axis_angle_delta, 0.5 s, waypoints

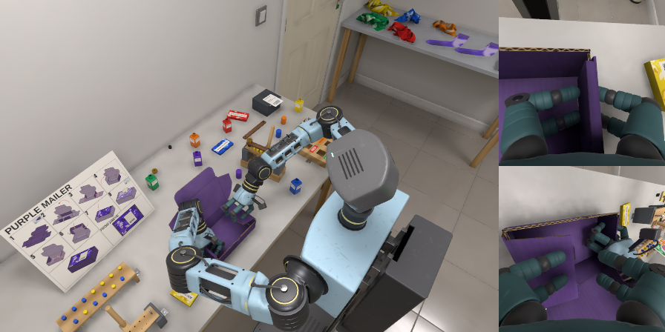R 424 13 104, 4 61 -79, 6 79 61, 38, tips 18 -27 111, 19 27 112, -19 27 112, -19 -27 111. L 410 155 7, -53 17 -83, 9 99 14, 8, tips 19 14 109, 19 -10 107, -19 -9 105, -19 13 109. Base. Camera 2 480 1117, 40 -53 -75, -78 -63 2

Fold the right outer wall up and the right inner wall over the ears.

right position: -0.6 -7.4 2.4; rotation: 0.96 -0.24 -0.13 3.2; gripper: 3.9; thumb: 0.1 -0.1 0.1; index: 0.0 0.1 0.0; middle: 0.0 0.0 -0.1; ring: 0.0 -0.1 0.0
left position: -0.1 0.0 -0.2; rotation: 0.22 0.81 0.54 0.6; gripper: 0.6; thumb: 0.0 -0.2 -0.1; index: 0.0 -0.1 0.0; middle: 0.0 0.1 0.0; ring: 0.0 -0.1 0.0
base: 0.0 0.0 0.0
